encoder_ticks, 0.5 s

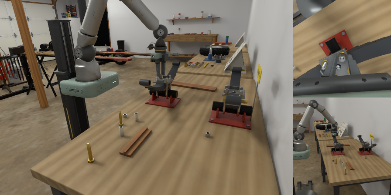R joints -3 22 14 116 -7 43 45, 470 115 959, 0 0 -100, 40 91 0, 28. Torso joints 533. Base. Camera 829 -833 1216, -40 84 -37, 91 42 -3
2011,2299,2205,3369,1963,2532,2564,28,533,0,0,2048

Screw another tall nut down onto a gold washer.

2154,2322,2378,3369,1860,2547,1959,28,534,0,0,2048
